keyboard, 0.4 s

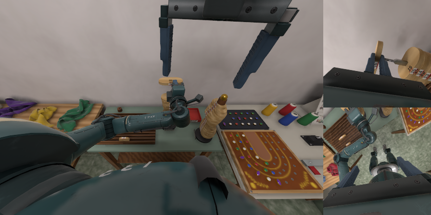R 67 92 170, 0 100 0, 95 0 -32, 110. L 65 301 450, -2 1 100, 0 100 -1, 13. Base. Head 18 46. Camera 1432, 0 72 69, 100 0 0

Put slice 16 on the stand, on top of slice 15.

L> d7 f4 w1 x5
